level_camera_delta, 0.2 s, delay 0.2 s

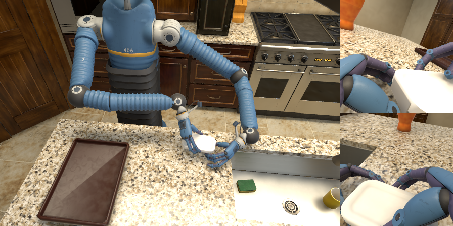R 151 961 714, 57 82 -9, -21 3 -98, 94, tips 19 -13 144, 25 97 142, 8 97 141, -9 36 58. L 199 1000 679, -90 41 15, 23 15 96, 74, tips 15 25 139, 24 -65 143, 7 -61 143, -10 -107 137. Camera 1024, 0 72 69, 100 0 0

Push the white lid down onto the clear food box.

R502496499501500501485t497535504i498484500m498485499r500499500 L500501499500500500485t500498501i500502499m500501500r500500500
